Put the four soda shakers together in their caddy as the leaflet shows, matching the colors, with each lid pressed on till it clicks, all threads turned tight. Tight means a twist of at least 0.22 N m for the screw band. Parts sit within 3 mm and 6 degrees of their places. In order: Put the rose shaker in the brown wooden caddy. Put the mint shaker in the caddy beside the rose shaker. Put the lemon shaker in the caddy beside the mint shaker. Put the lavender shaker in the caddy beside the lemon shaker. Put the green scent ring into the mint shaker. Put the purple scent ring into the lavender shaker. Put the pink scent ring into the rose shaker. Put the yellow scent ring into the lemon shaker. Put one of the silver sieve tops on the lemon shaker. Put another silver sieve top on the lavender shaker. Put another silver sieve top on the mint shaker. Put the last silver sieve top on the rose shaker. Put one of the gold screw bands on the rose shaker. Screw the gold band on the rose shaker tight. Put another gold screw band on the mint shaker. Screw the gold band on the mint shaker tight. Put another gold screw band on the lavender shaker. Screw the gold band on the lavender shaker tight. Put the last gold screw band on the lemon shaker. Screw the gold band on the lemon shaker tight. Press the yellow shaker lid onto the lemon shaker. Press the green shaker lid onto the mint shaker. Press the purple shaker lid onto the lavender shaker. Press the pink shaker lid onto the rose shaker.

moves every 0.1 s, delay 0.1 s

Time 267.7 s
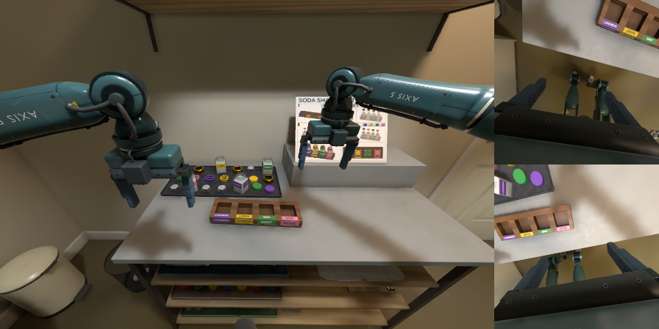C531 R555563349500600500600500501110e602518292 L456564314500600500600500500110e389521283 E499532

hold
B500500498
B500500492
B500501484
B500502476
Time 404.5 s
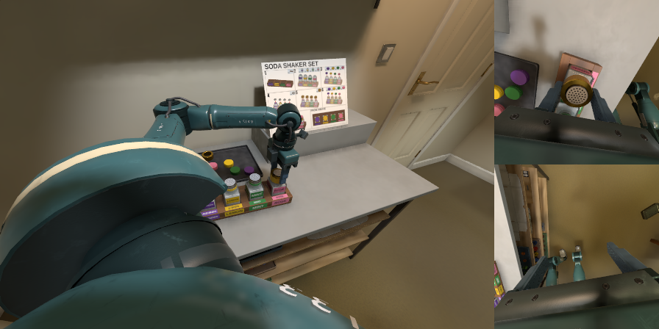C540 R632558256500600500559500419110e612515184 L528601354499600501534501406053e454546353 E554540

hold
hold
L501499500501496500500
L501499500501477500500
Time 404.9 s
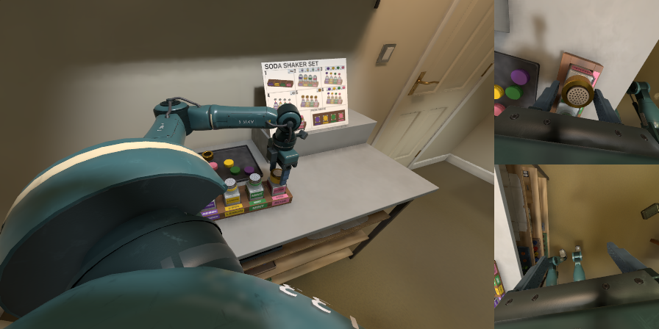C540 R632558256500600500559500419110e612515184 L528601354498600501535502406064e454546353 E554540

L500500500500457500500
L500500500500448500500
L500500499500446500500e500498500
L500500499500446500500
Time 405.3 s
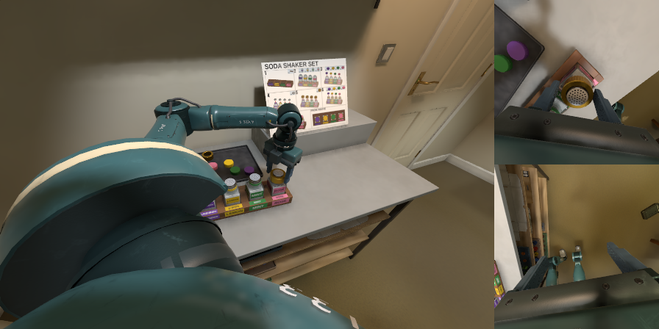C540 R632558256500600500559500419110e612514184 L528601354498600501584502447064e454547353 E554540

L499500500501446500500
L499501500501446500500
L500500500500446500500
L500500500500446500500
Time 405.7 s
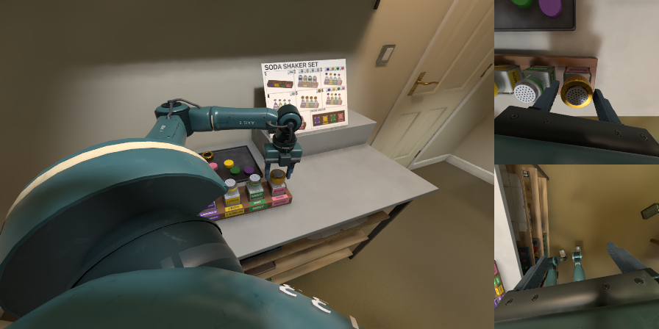C540 R632559256500600500559500419110e612515184 L528602354498600500597502526064e454548353 E554540

L500500499501446500500
L500500500501447500500
L501500500500447500500e499499500
L501500500500445500500
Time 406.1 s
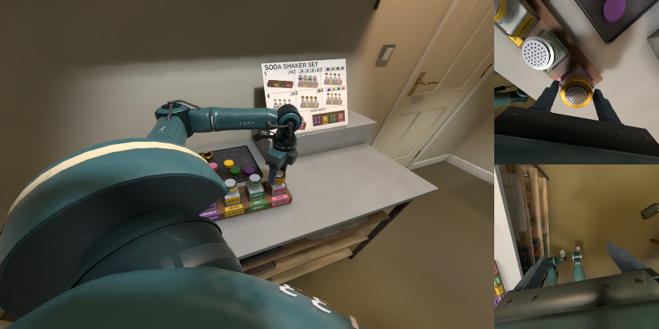C540 R632559256500600500559500419110e612515184 L528602354498600500546501589064e454548353 E554540

L500499500501446500500
L500500500501446500500
L500500500501446500500
L500500500501446501500
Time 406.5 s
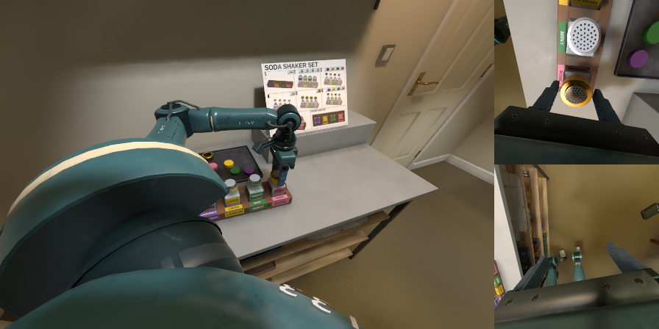C540 R632559256500600500559500419110e612515184 L528602354499600500466500594064e454549353 E554540

L500500500500446501500e499499500
L500500500500446500500
L500500500501446500500
L500500500501447501500
